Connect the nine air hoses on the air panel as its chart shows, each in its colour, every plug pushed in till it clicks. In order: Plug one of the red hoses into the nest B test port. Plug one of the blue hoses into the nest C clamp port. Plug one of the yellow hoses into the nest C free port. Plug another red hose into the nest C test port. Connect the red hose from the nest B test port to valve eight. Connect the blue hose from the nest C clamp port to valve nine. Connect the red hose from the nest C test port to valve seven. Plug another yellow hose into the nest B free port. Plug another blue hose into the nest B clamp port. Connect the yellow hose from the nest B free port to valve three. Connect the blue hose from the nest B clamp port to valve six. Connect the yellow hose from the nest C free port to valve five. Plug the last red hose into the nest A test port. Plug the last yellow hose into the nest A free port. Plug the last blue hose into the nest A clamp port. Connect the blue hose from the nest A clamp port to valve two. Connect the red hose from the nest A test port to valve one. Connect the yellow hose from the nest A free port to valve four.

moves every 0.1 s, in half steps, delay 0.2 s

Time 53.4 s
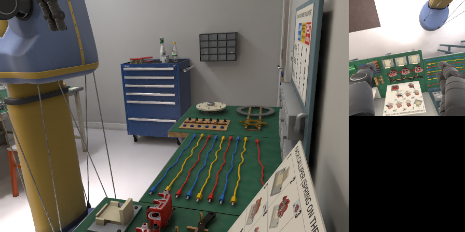C516 R418487412500600500552500585152t500408677i515590678m485590678e316364439

R499496504
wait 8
R501498504t500501500i500499500m500499500
R502500505t500509500i500491500m500491500
R506502506t500512500i500488500m500488500
Rt500511499i500489499m500489499
Rt500508499i500490499m500490499
Rt500506500i500489500m500489500
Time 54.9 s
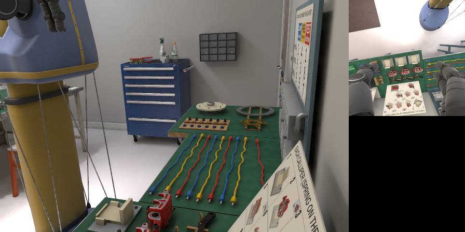C516 R419488412500600500552500585138t500419677i515579679m485579679e317364439

Rt500506500i500488500m500488500
Rt500506500i500488500m500488500
Rt500507500i500488500m500488500
R501496504t500508500i500488500m500488500
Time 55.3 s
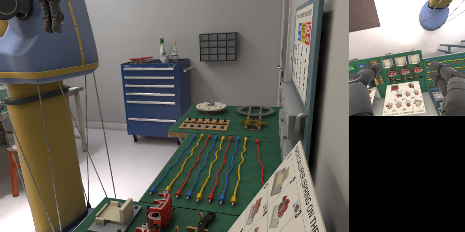C516 R419488412500600500552500585115t500427677i515565678m485565678e317364439

R500494506t500509500i500488500m500488500
Rt500509500i500488497m500488497
Rt500509500i500488491m500488491
Rt500510500i500487485m500487485
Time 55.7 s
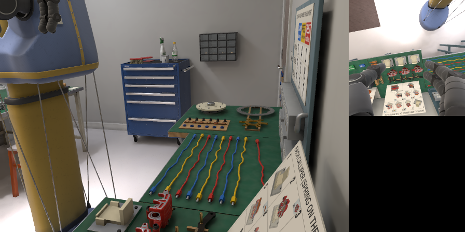C516 R419488413500600500552500585091t500437677i515551678m485551678e317364439

Rt500510500i500488486m500488486
Rt500511494i500489491m500489491
Rt500512489i500497497m500497497 B501500500
Rt500512484i500496499m500496499 B507504503
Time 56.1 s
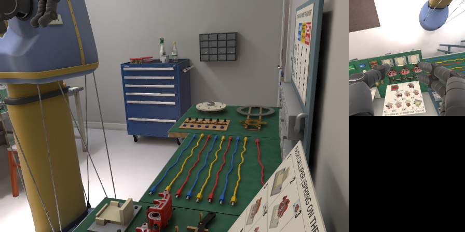C516 R419488413500600500552500585061t500450677i515533662m485533662e317364439

Rt500512488 B517511509
Rt500509493 B528518514
Rt500504501i500498499m500498499 B536522518
Rt500503502i500492497m500492497 B540525520
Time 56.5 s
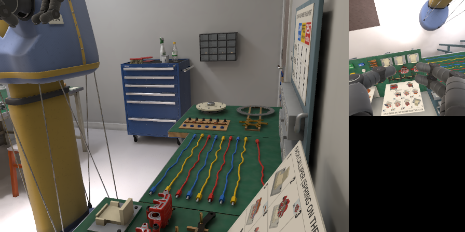C516 R426487414500600500551500586040t500466660i515529660m485529660e329364438

Rt500499499i500499500m500499500 B540525520
Rt500504497 B535522518
Rt500501498i500504501m500504501 B525516513
Ri500502501m500502501 B513508507
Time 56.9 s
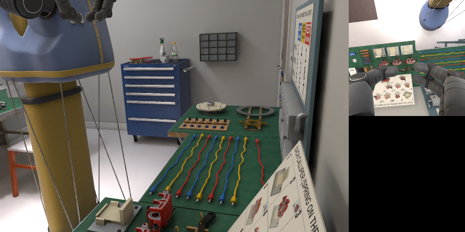C516 R459488419499600500546500589033t500469660i515525659m485525659e357364438

hold
hold
hold
hold
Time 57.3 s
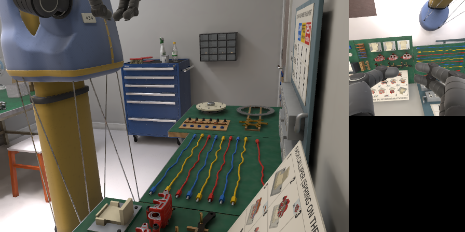C516 R466487421500600500544500590035t500471658i515528660m485528660e361364438

hold
hold
hold
hold
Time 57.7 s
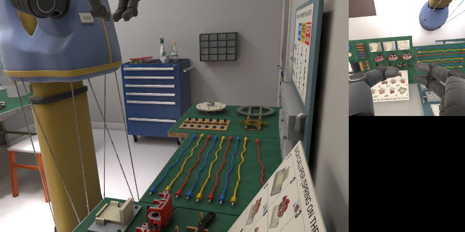C516 R467488421499600500544500590035t500470658i515528660m485528660e363364438

hold
hold
R501498503
R498498499500502500500
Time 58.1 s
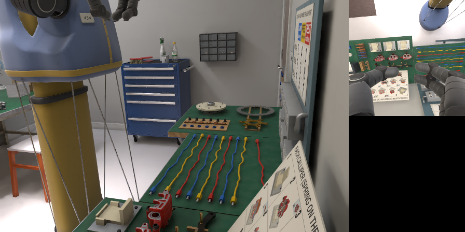C516 R466488421500600500544500590035t500470658i515528660m485528660e362364438

R495498496501502498500
R489496494501502498500
R488496491501502496500
R486498491501504496500
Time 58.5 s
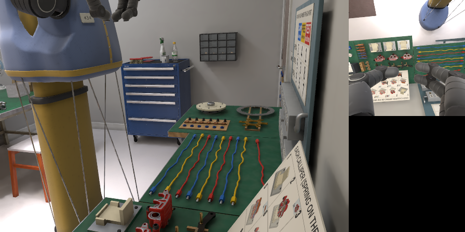C516 R466488420500600501545499589035t500470658i515528660m485528660e361365437

R485500488501504496500e483510494
R486500486501504496500
R486498486501506496500
R483502483501506496500
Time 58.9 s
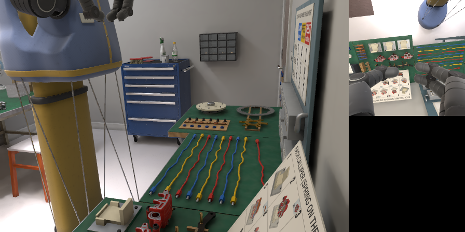C516 R463488417503600502547497588035t500470658i515528660m485528660e356367436

R479502482504506495500e470520489
R477502481505506493500e465522490
R475504480503506492500e464524489
R478506479502506494500
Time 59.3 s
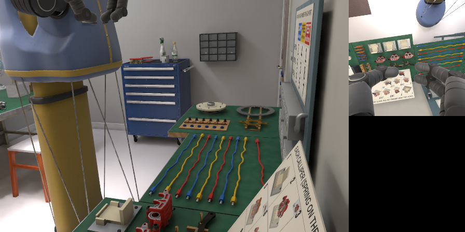C516 R460489412507600504551493586035t500470658i515528660m485528660e349371434

R478508479505508493500
R476512478505508493500
R474514478505508493500e460534487
R474514478505508491500e462534488
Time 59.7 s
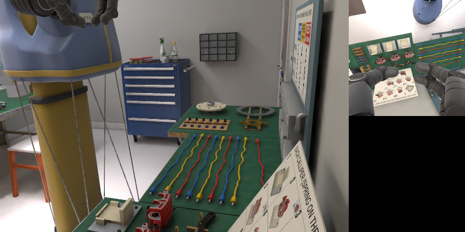C516 R455491407512599507555487583035t500470658i515528660m485528660e340377432

R475516480505506491500e459540485
R475520480505506491500e459544485
R477526481507508492500e459548483
R478528484507508492500e459552483
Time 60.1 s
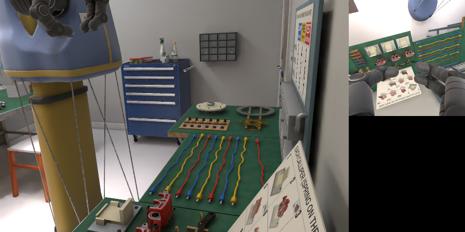C516 R450495402519598511558480579035t500470658i515528660m485528660e331384429

R478530485508508490500e459554485
R480534486508508490500e461558484
R483536489508506490500e464562483
R488538491508506490500e468566482
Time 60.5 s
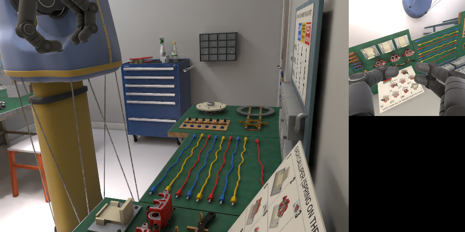C516 R446502398526595516561471574035t500470658i515528660m485528660e321395427

R491542495510506491500e468568482
R495546496510506491500e473570482
R498548499510504489500e475574482
R503550503510504489500e479576482
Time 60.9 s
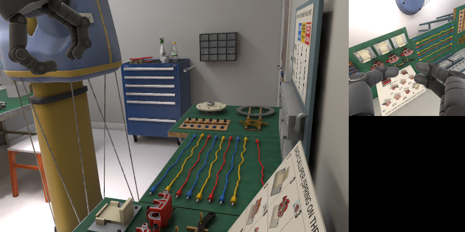C516 R444512395534592521562462569035t500470658i515528660m485528660e315409423

R506552506510504489500e485576482
R511554510510502491500e485578482
R518554515510502491500e490584481
R525556520510502489500e498582482
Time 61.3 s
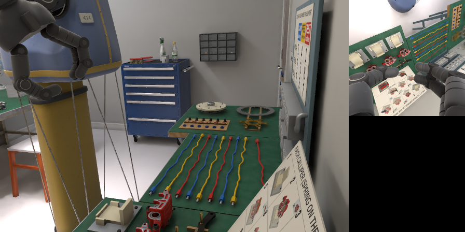C516 R445523395541587528560451564035t500470658i515528660m485528660e311425420

R528556523510500489500e506580483
R532556524510500491500e511580483
R533556527509500493500e512578483
R534556529510500495500e519574482
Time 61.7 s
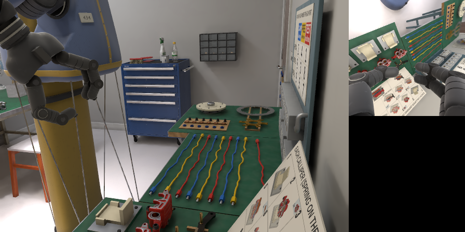C516 R450536399548581534556442559035t500470658i515528660m485528660e311442416

R535556532510500497500e525572484
R535554532507500498500e529568485
R534556534506500500500
R538550535506500500500
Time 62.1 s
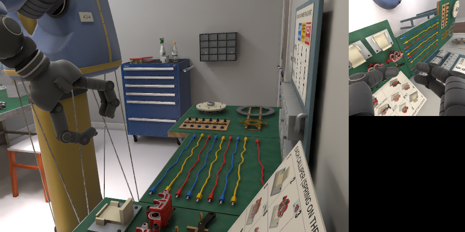C516 R458549405550577540554436554035t500470658i515528660m485528660e316457413

R539552540506498502500e539558487
R542550543506496502500e545552487
R551550548506494502500e557554484
R555552554505494504500e561558486
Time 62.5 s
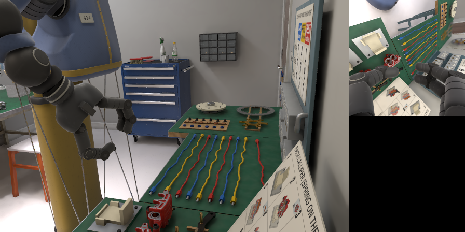C516 R465560412549575544554434552035t500470658i515528660m485528660e323468410

R552544549502494505500e560548488
R548538549502494505500e560538488
R550534550501494503500e562536488
R550532550499492504500e563534491
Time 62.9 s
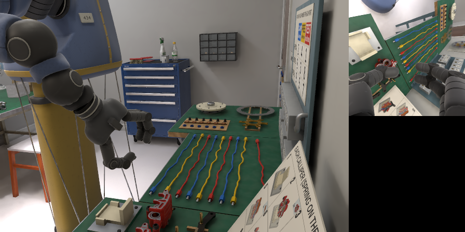C516 R477571422544575550554434552035t500470658i515528660m485528660e336478407

R549530552499492504500e570526489
R552526551499490504500e571524492
R550524550498490506500e573518493
R548522549496490505500e575516493
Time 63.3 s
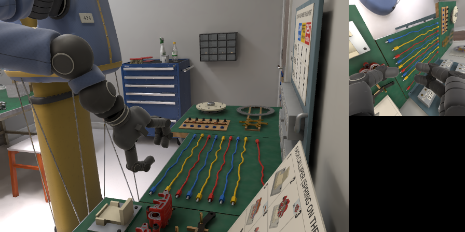C516 R487579433539576552552435555035t500470658i515528660m485528660e351484405

R547516547494490504500e572508494
R546514544494490504500e572504496
R544512544494490504500e573500497
R543512541494490506500e575500500
